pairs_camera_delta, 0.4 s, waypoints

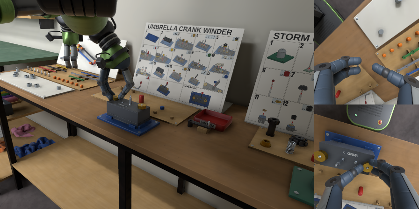R -128 -29 669, -5 93 37, -96 -14 22, 13, tips 0 -16 143, 12 13 145, -12 16 146. L -327 -145 840, -5 93 36, -20 -37 91, 22, tips 0 20 130, 12 -19 131, -12 -19 130. Base. Camera 302, 5 -93 -37

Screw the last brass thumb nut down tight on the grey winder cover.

R: position x=+0 y=+0 z=+1 rotation rx=+0.6 ry=-11.6 rz=-4.6 grip=+4 thumb thumb_x=+0 thumb_y=-2 thumb_z=+0 index index_x=+0 index_y=+1 index_z=+0 middle middle_x=+0 middle_y=+2 middle_z=+0 | L: position x=+0 y=+0 z=+0 grip=+1 thumb thumb_x=+0 thumb_y=+0 thumb_z=+0 index index_x=+0 index_y=+0 index_z=+1 middle middle_x=+0 middle_y=+0 middle_z=+1 | base forward=+0 left=+0 turn_left=+0.0
